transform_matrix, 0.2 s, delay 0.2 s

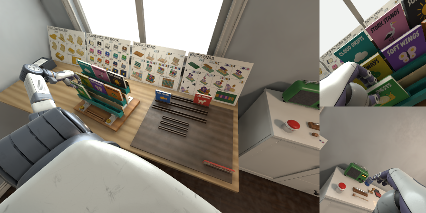R 501 -405 380, 53 0 -85, 85 0 53, 96, tips 15 -12 123, 21 106 124, 4 106 125, -13 107 122, -28 104 102. L 285 807 195, 18 -3 -98, -97 -16 -17, 7, tips 14 -35 124, 24 -57 125, 6 -58 125, -10 -43 56, -22 -42 51. Base. Head 37 52. Camera 110 45 753, 49 36 -79, 60 -80 0
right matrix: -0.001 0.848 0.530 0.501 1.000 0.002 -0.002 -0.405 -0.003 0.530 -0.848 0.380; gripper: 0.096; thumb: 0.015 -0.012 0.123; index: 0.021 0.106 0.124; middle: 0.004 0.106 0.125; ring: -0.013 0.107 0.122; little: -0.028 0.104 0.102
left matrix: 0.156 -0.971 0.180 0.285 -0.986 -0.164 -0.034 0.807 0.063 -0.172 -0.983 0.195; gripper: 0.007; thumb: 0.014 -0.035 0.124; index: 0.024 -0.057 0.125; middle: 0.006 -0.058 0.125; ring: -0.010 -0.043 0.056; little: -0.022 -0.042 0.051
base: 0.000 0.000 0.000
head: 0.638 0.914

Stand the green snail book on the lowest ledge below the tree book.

right matrix: -0.001 0.848 0.529 0.502 1.000 0.004 -0.003 -0.405 -0.005 0.529 -0.848 0.379
left matrix: 0.156 -0.971 0.180 0.285 -0.986 -0.164 -0.034 0.809 0.063 -0.172 -0.983 0.193; gripper: 0.000; thumb: 0.016 -0.052 0.118; index: 0.022 -0.048 0.122; middle: 0.006 -0.050 0.121; ring: -0.011 -0.043 0.056
